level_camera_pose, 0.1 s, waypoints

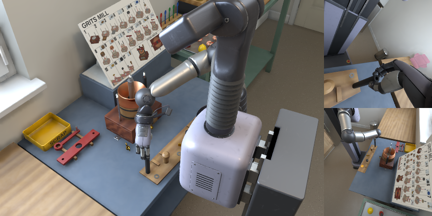R -60 912 731, 0 100 0, -11 0 -99, 14, tips 13 27 105, 20 54 105, 5 53 105, -8 34 56. Base. Camera 1795, 0 69 73, 100 1 0
R485728433500600500489500401014t500500500i500500500m500500500r500500500 B500500500

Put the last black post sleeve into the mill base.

R485728433500600501489501401008t500503500i500497500m500496500
